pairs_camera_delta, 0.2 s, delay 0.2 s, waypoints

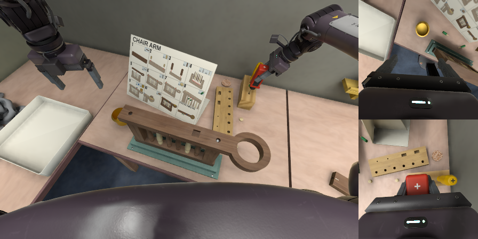R 364 -202 694, -40 35 85, 32 -81 49, 42. L -311 -110 473, 0 52 86, 100 -4 2, 110. Base. Camera 684, 0 -51 -86

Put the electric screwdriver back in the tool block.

R: position x=+0 y=+7 z=+11 rotation rx=+0.1 ry=+0.0 rz=-0.6 grip=-10 | L: position x=+0 y=+0 z=+0 rotation rx=+0.1 ry=+0.0 rz=+0.0 | base forward=+0 left=+0 turn_left=+0.0
